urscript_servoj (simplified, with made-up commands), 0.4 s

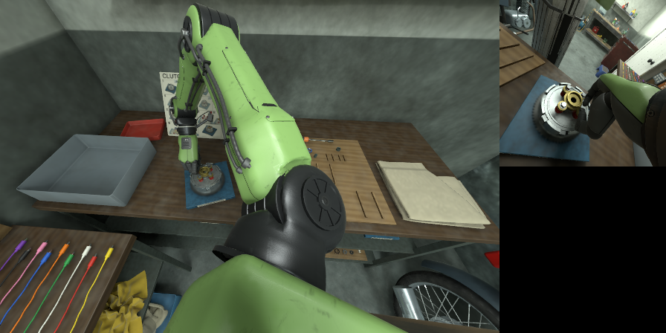R joints -60 139 83 64 32, 423 -346 95, -1 2 -100, -44 90 2, 5, tips 18 33 106, 18 62 108, 6 44 74, -10 40 66. Torso joints 713. Base. Head -66 52. Camera 80 -69 611, 25 -56 -79, -91 -41 0
servoj([-1.0531, 2.4177, 1.4506, 1.1093, 0.5649])
rq_move(241)
set_thumb([0.018, 0.033, 0.106])
set_index([0.018, 0.062, 0.108])
set_middle([0.006, 0.044, 0.074])
set_ring([-0.010, 0.040, 0.066])
set_torso([0.713])
set_base([0.000, 0.000, 0.0000])
set_head([-1.1527, 0.9089])

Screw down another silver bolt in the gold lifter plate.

servoj([-1.0526, 2.4184, 1.4535, 1.1072, 0.5647])
rq_move(255)
set_thumb([0.018, 0.033, 0.107])
set_index([0.018, 0.053, 0.108])
set_base([0.000, 0.000, 0.0001])
